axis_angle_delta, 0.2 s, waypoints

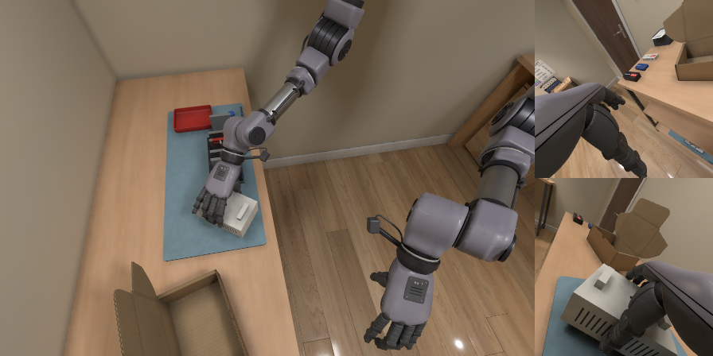R 602 -254 58, 25 14 -96, 94 22 27, 96, tips 17 -11 123, 26 104 122, 5 101 123, -16 102 121, -43 117 91. L 599 164 162, 10 -4 -99, -90 -43 -7, 96, tips 15 12 123, 26 -105 124, 5 -106 125, -16 -106 122, -40 -102 103. Base. Camera 782 39 749, -41 -33 -85, -63 77 0

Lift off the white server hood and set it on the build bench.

right position: 0.0 -0.1 -0.6; gripper: 8.4; thumb: 0.0 1.2 0.3; index: -0.1 -0.5 0.1; middle: 0.0 -0.6 0.1; ring: 0.1 -0.5 0.1; little: 0.0 0.0 0.0
left position: 0.0 0.0 0.0
base: 0.0 0.0 0.0
